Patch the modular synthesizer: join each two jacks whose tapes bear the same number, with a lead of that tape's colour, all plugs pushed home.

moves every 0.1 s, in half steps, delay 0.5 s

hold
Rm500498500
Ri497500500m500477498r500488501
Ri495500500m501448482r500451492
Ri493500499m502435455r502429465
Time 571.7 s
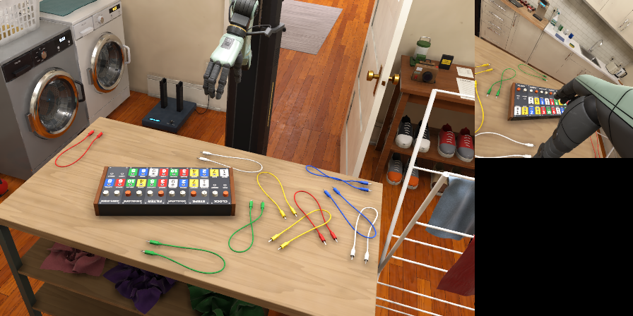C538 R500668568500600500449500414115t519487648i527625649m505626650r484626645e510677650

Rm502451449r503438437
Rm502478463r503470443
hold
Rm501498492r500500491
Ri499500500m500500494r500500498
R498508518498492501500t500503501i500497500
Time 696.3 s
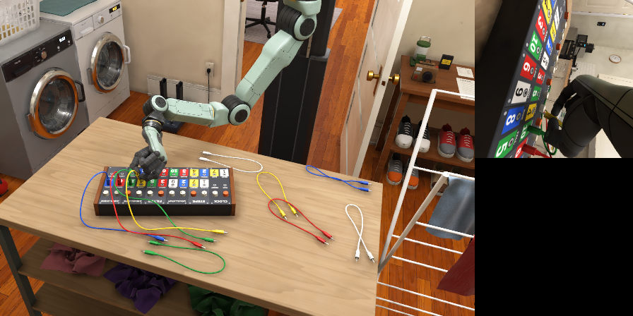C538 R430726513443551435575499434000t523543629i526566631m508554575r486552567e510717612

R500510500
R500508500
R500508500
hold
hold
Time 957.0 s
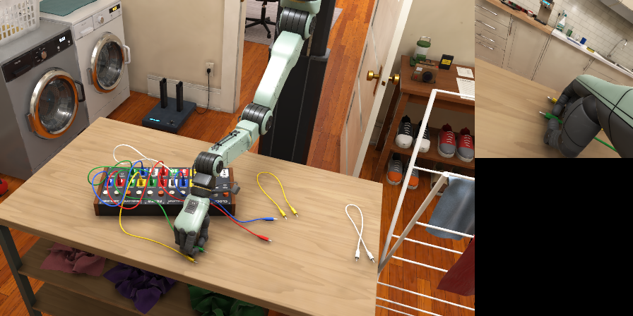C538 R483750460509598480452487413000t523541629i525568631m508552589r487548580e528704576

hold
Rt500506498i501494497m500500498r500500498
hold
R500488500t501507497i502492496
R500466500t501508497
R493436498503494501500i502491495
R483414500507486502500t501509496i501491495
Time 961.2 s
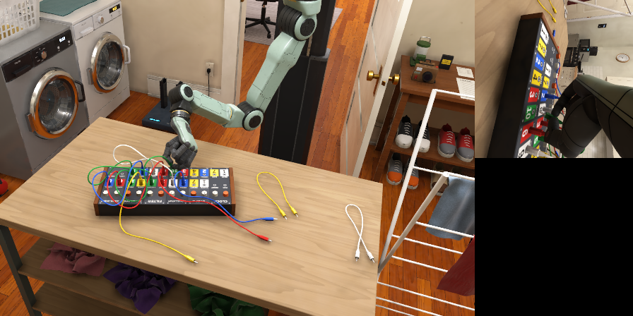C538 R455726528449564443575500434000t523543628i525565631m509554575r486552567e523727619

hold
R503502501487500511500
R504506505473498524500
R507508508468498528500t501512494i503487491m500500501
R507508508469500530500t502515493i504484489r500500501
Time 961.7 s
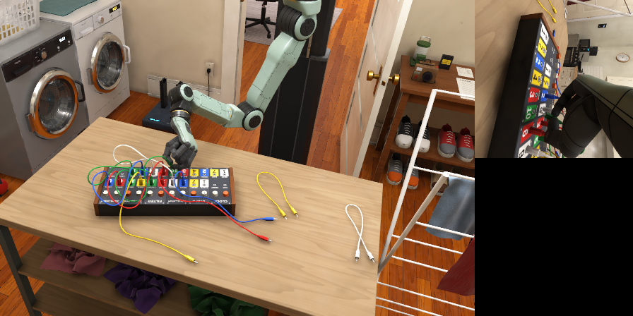C538 R455726528449564443575500434000t523542628i525566631m509555575r486552567e523727619

R507510506469500530500t502517491i504482487
R507510506472498526500t503520489i505480485
R504510505482500516500t503522487i505478483
R501510504t503522488i505479484
R500510500498500501500t502518491i504482488m500500499r500500499
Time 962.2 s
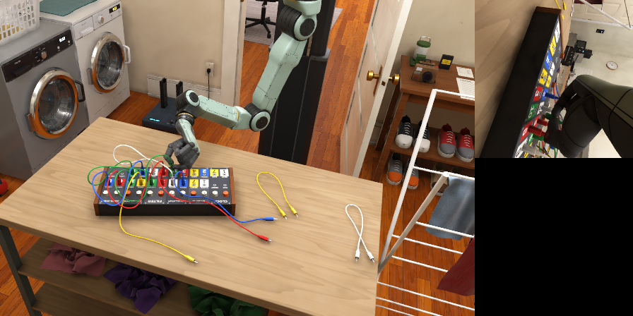C538 R456726529441544432575500434000t523542628i525565631m509555575r486552567e531731625

R500510500t501513494i503485490
R502508499t501510496i503488492
R500510500t501511495i503486491
Ri501486490m500500501
Rt502513493i498483487
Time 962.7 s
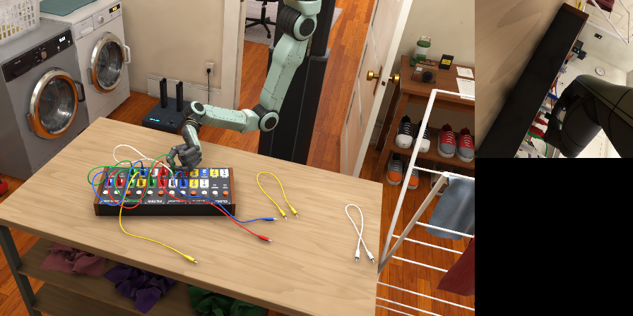C538 R457728530436522427575501434000t523543628i525565631m508555575r486552568e541735632

Rt504514493i502484489
Rt504511495i503488492
Rt504514493i503485490
Rt504516492i502483488
Rt503518490i500480486
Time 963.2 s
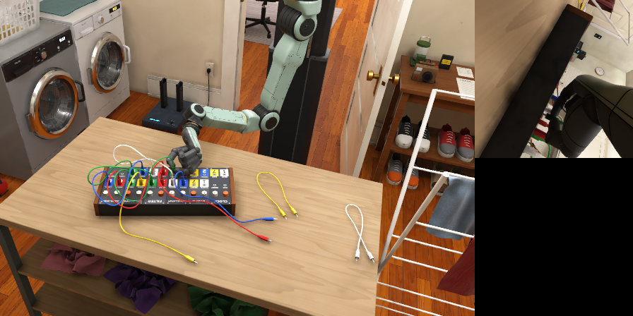C538 R457730530436522427575500434000t521542629i526566632m509555575r486552567e541735632

Rt505521488i504479485
Rt505523486i505477483
Rt504519489i504481486m500500499
R502502499t503515492i503484489m500500498r500501499
R502504499t503514493i503486490r500500499
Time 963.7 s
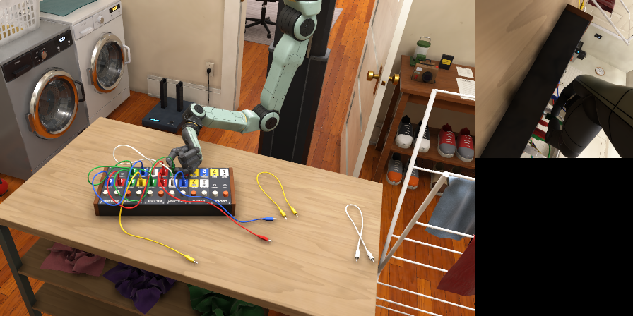C538 R457730530436522427575501434000t522542629i525565631m508555576r486552567e541735632

R502510499t503516492i503483489m499500500
R500516500t504519490i503481487m500500501r500499501
R500518500t505521488i505479485
R500522500t506523486i505477482
R498524501t506524485i505476481
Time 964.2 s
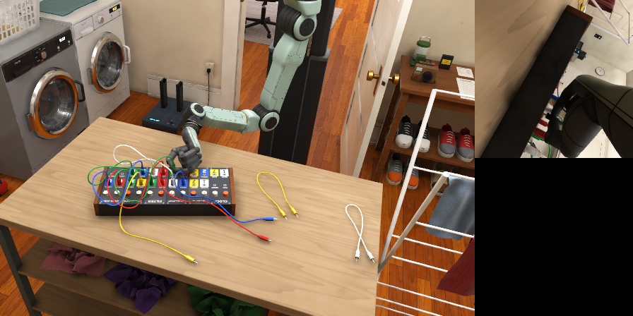C538 R457730530436522427575501434000t522542629i526565631m509555574r486553566e541735632

R497520499m500500501
R499522498
Rt505524485i506476482
hold
hold
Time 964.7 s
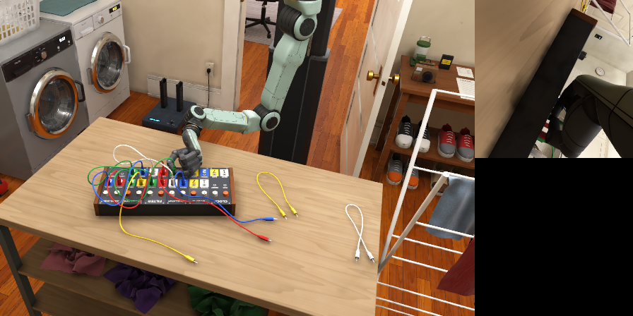C538 R457732530436522426575501434000t521543629i525566631m508555575r486552567e542736633

R500518500t505523486i505477483
R500510500t503512494i503488493
R500502500500500500500t500499500i500499500
R500502500i499501500
hold
Rt500499500i499501500
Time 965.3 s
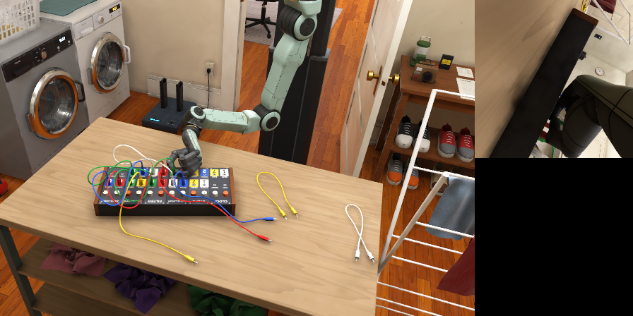C538 R457733530436521427575500434000t520543628i525566631m508555576r486552567e542736633

Rt500498500i499502500
Rt501494500i499506499m500500501r500499501
Rt502490501i498512498m500499506r500498506
R499498498t502492500m500498509r501497508
R499498498t501496500i499506500m500498509r501497508
Rt501501500m499500507r501499507
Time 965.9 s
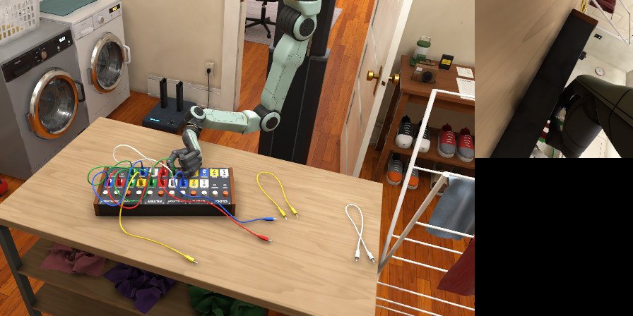C538 R457733530436522427575500434001t520541629i525567632m508555576r486552567e542736633

Rm499500505
hold
Rr500500501
R504494505t500496500i500503500m500500501
R511484513t500493500i499507500
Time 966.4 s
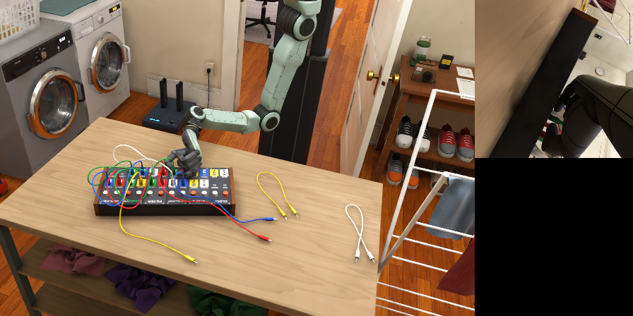C538 R457732530436522427575500434014t522532629i523579630m508552585r487548576e542736633

R516478518t500489501i499510499
R516476519t498489505i498511504
R519472514t497489510i498508508r500500501
R524466506501498497500t496491514i498507513
R527460498502498495500t496494510
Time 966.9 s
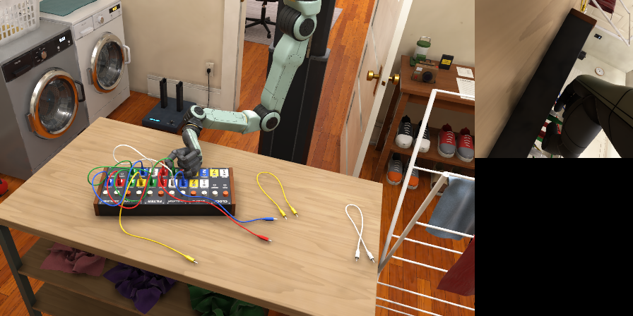C538 R457732531436522427575500434015t522532629i523581631m508552589r487548579e542736633

R528458495502498495500t499497505i499504506
R534464489504500490500t499501501
R539472474506502483500
R543478462508504477500t501500500
R542482460510506477500t502498500
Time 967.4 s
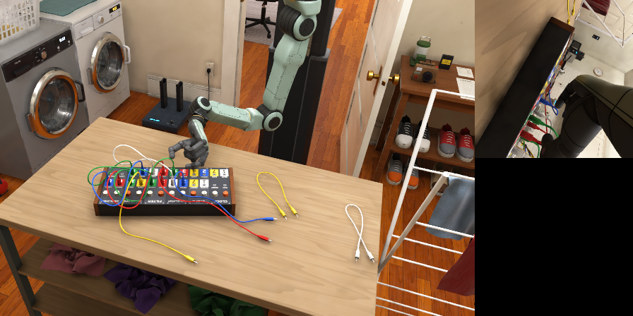C538 R463723534436523426576500435039t519516641i520596642m508552589r487548580e545736635

R546484458511508472500
R551484454512514465500
R552488452512518461500
R550490452511522457500
R549494455510526455500
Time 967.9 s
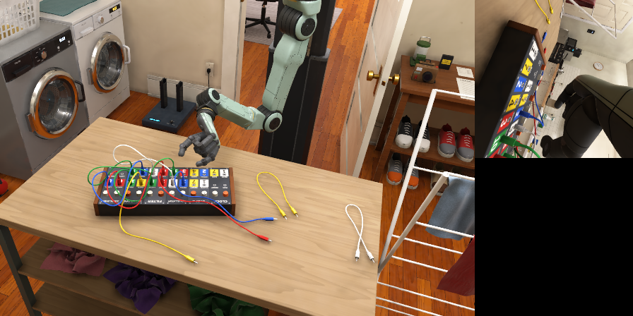C538 R473716528439537430574493433041t518515644i519598645m508552589r487548580e544736632

R547496456508532454500
R547500456508536454500
R542502460505534459500
R536504466503530464500
R525504477502524473500
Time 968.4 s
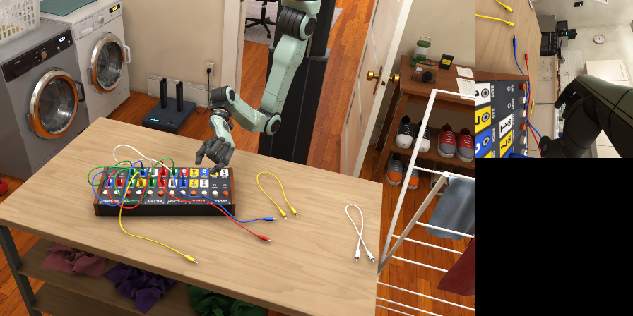C538 R487714516447564445556478420043t520514644i519598645m508552589r487548580e542734622

R516502485500516485500
R508500493500506494500
hold
R500500500
R500500500500500500500
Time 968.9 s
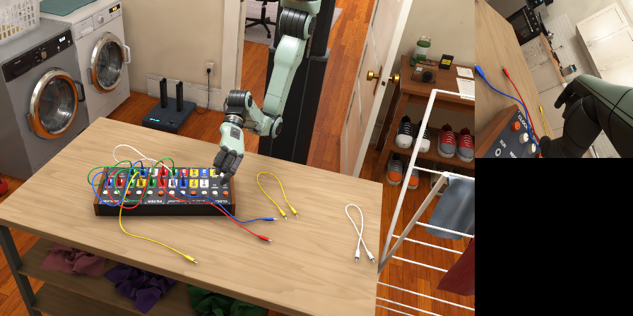C538 R499715506462585464518469407043t520514644i519598645m508552589r487548580e543731611

hold
Rt500501498i500499498
R505502496500506496500t501505491i501496492
R511506489502512488500t502508486i502493487
R521508481501518480500t502510487i503491488
R526508474501526476500t501510493i502491493
R534512467502536471500t501510497i502490497
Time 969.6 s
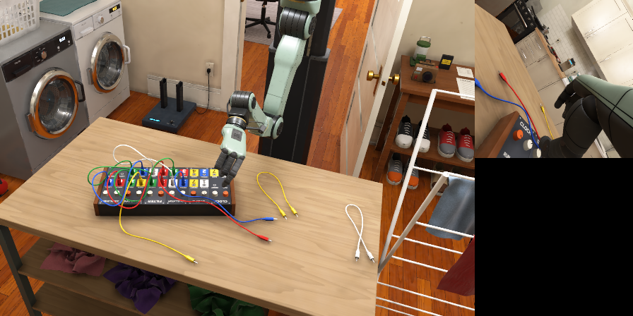C538 R501715505464587466512468406043t520514644i519598645m508552589r487548580e544730609

R540518460500544468500t500508499i500494499
R547524456499548466500i500495500
R553528453499550466500t500503500i500497500
R559536447499550470500t500499500
R565544442501550476500t500501500i500498500
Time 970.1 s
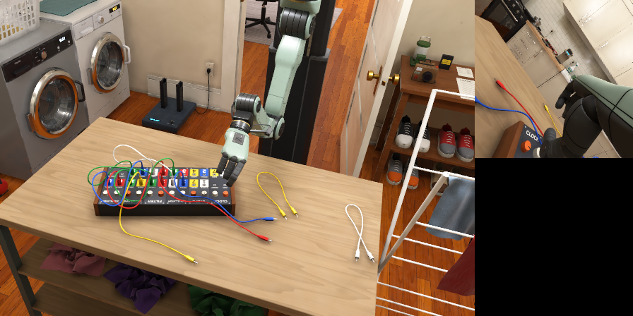C538 R505717501472592472494469405026t522525629i522588631m508552589r487548580e545729606

R561554448503542481500t500498500i500498500
R550562457504530490500t501505498i501493498m500500498r500501497
R528562474504516494500t500501500i500499500m500500501r499500500
R510554492i500501500m500500501
R500532500r500500501
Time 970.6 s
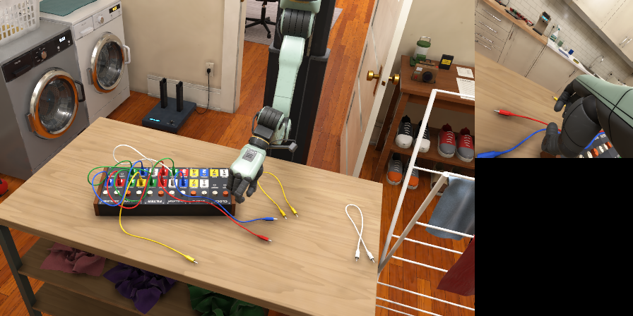C538 R519725489491598480445479420014t522533629i523580630m508552589r487548580e552725596

R499512503
hold
hold
R500476500
R501456497503496501500
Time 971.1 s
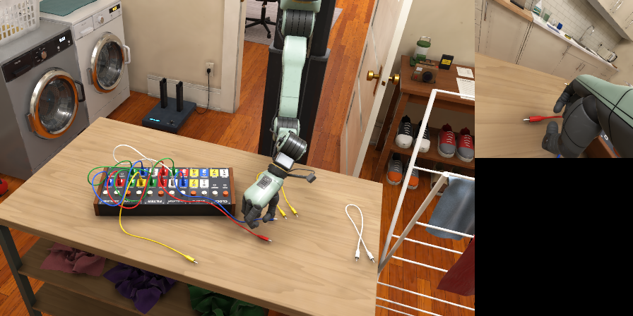C538 R530741480497599486425488435011t522534628i523577630m508552590r486548579e558722590

R503464490507482502500
R505486485511470500500
R504500483513462501500
R504506483513454501500
R506510483513454501500
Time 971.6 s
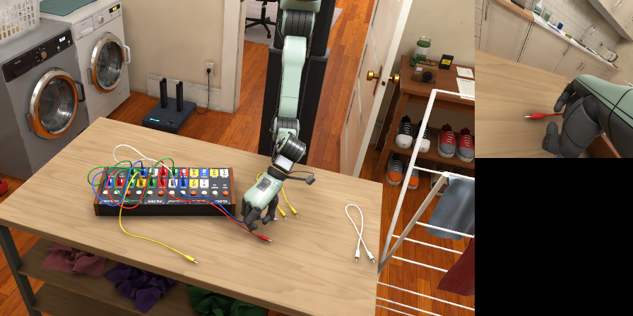C538 R530741480497599485425488435012t522534629i523579630m508552590r487549579e558723590

R504514483509458501500
R503530486506468500500
R502550493504480500500
R501552497500490500500
R500542500
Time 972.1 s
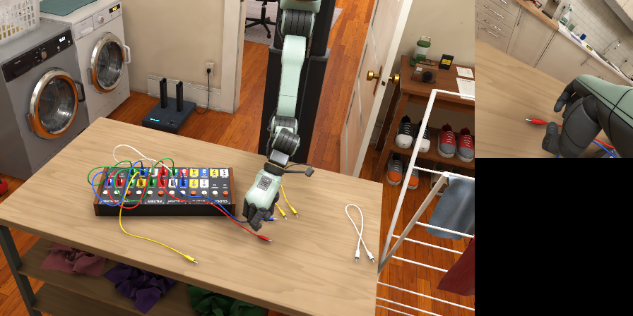C538 R531737476498600495448495415012t522534629i523579630m508552590r487549579e555719584

R500524500
hold
hold
hold
Rt500503500i500497500
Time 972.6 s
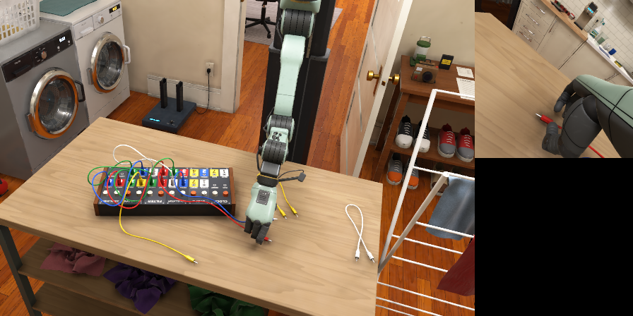C538 R532746474498600501472500404012t522534629i523579630m508552590r487549579e552718583

Rt500505500i500495500
hold
Ri500495500
Ri500495500
Rt500501500i501495500
Rt500502500i501495500
Rt500503500i501495500
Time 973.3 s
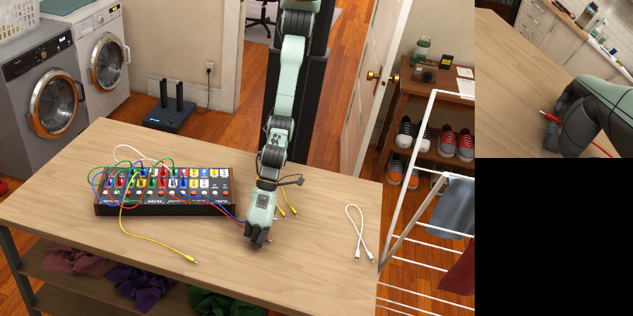C538 R532749474498600500472499404009t522536629i523576630m508552590r487549579e552718585

Rt500504500i500495500
Rt500504500i500495500
Rt500500499i500499499
Rt501506497i501494496m500500498r500500499
Rt502512493i503488492m500499496r500500496
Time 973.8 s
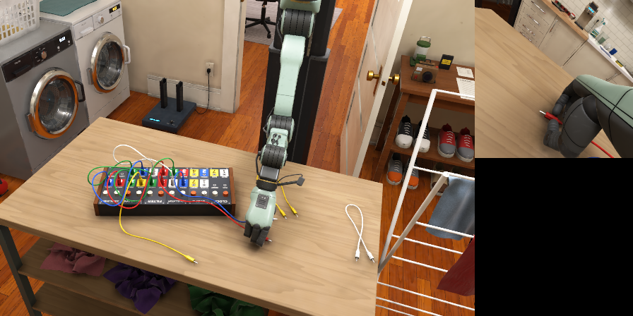C538 R532749474498600500472499404002t522540629i525569631m508552590r487549579e552718585

Rt502517491i503485490
Rm500500496r500500496
Rt502517492i501483490m500500496r500500497
Rr500500497
Rm500500496r500500497
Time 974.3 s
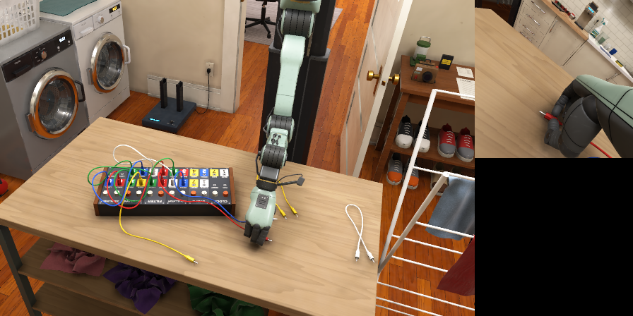C538 R532749474498600500472499404000t522541629i525566631m508552590r487549579e552718585

Ri503483489m501500496r500501497
hold
Rm500500496r500501497
hold
hold
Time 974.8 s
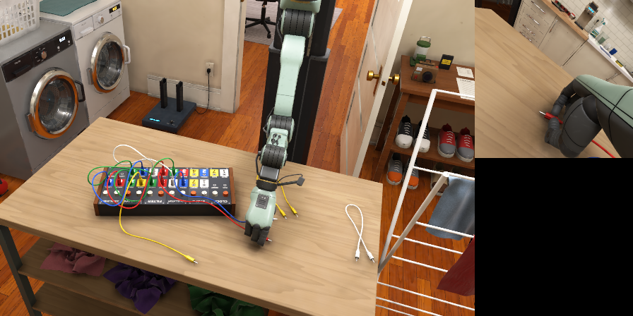C538 R532749474498600500472499404000t522543629i525566632m508552583r487549573e552718585

R501502502m500502499r500501498
hold
hold
hold
hold
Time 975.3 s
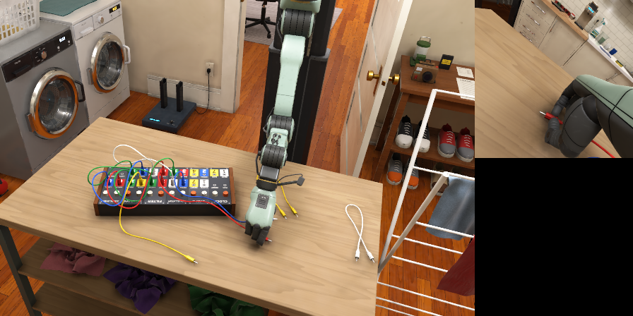C538 R532749474498600500472499404000t522543629i525566632m508552577r487550569e552718585

hold
hold
hold
R499476498
R495448498
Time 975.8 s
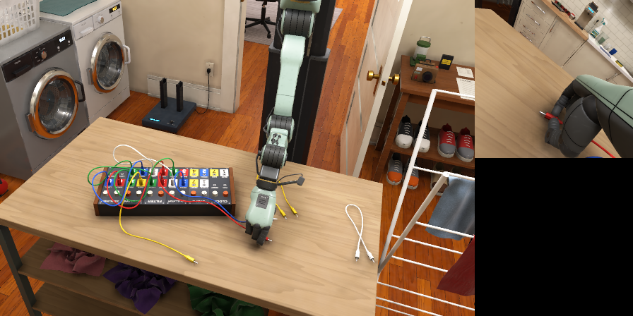C538 R532749474498600500472499404000t522543629i525566632m508554576r487551567e552719585

R477426492504494500500
R457418485509488501500
R432430480514480499500
R415448480522472496500
R419464487523472493500
R438476495520476492500
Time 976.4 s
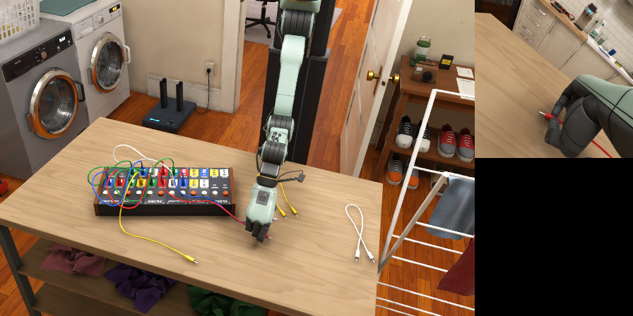C538 R532744474498600500472499404000t522543629i525566632m508554576r487551567e551717583

R452482499520480492500
R455478505520478490500
R449474518516474487500
R442470532513470484500
R435466547508466482500
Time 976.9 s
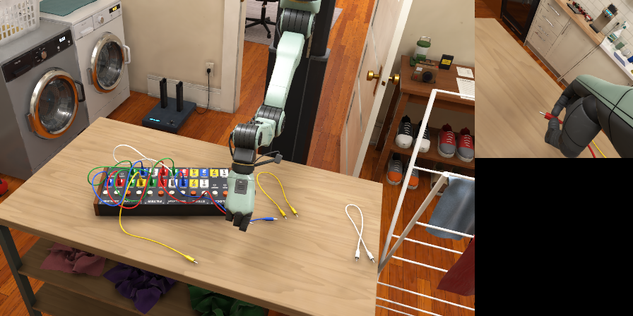C538 R514728470499599515492515401000t522543629i525566632m508554576r487551567e537698567

R427464561497458482500
R422468570488454481500
R419474577482454481500t502516492i504483488m500500499r500501500
R419484584477456485500
R419496588473460487500
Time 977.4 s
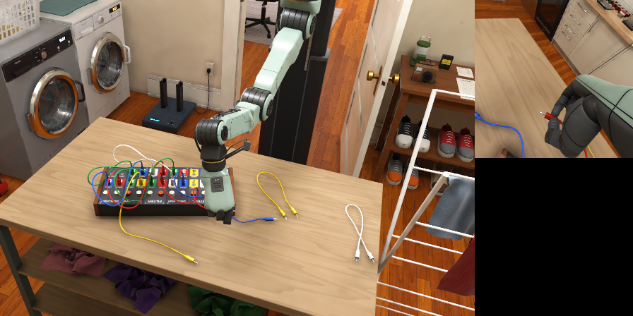C538 R500721474504594533518531407000t522543629i525566632m508554576r487551567e523676559

R432504578472470494500
R456508558474482506500
R475510544477490513500
R481508540478492515500
R489506543478494515500
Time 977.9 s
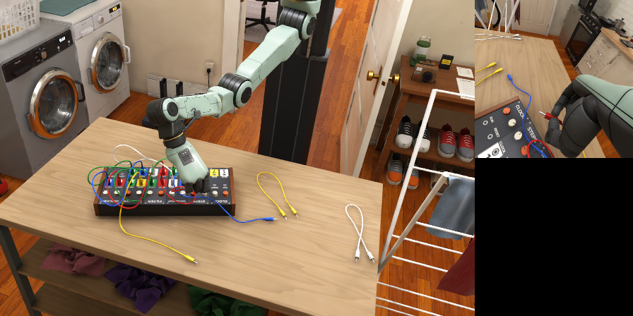C538 R479713493506597523559515421000t522543629i525566632m508554576r487552567e504671568

R493504548481496516500
R496502551481496518500
R498502550479496519500
R502512553478498521500
R501520556475500525500
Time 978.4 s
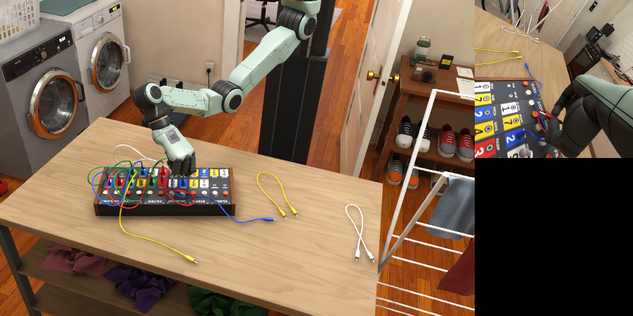C538 R467715508499600499573500431000t522543629i525566632m508554575r487552567e499687583

R501526547470500527500
R504532531465500531500
R503536518464500534500
R503534512467500530500
R502528510473500524500
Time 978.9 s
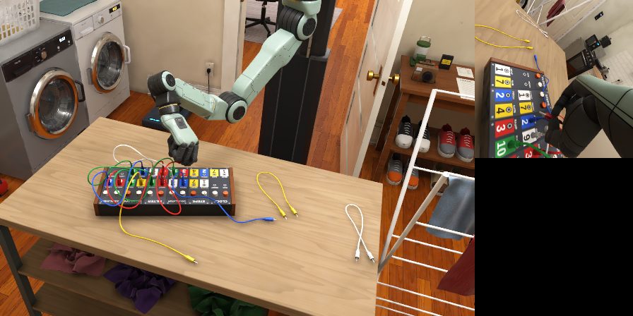C538 R465716521480595478575500434000t522543629i525566632m508554575r487552567e505706597

R502522506479500519500
R501514502487500511500
Rt502515493i504482487
R500500500498500501500
hold
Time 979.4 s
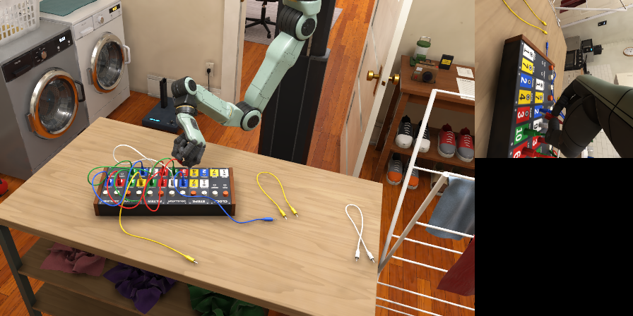C538 R464723528456574450575500434000t522543629i525566632m508554575r487552567e522725615

hold
R503502503487500511500
R505506507474500521500
R508508510468500523500
R508508510468500523500
